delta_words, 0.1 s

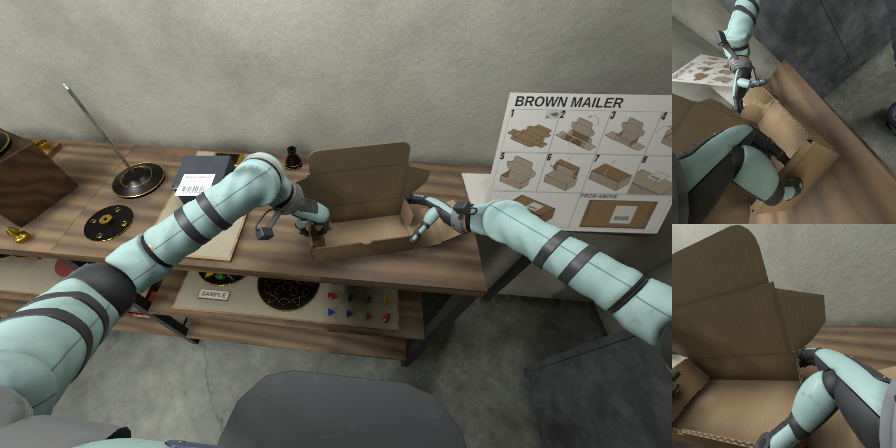R 152 528 397, -82 55 -12, -3 17 99, 81, tips 14 -26 94, 20 110 92, 4 107 101. L -52 528 366, -10 99 9, -98 -9 -16, 9, tips 13 -23 103, 14 -53 104, 5 -37 58. Base. Head 6 50. Camera 578, -1 81 59, 100 1 0

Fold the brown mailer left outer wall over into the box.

R left 1 down 5 near 1 tipaway 1t493505502i500498502m500500500 L left 1 down 2 away 1 tipright 2 close 9t501488498i501510498m500500499 B500500500
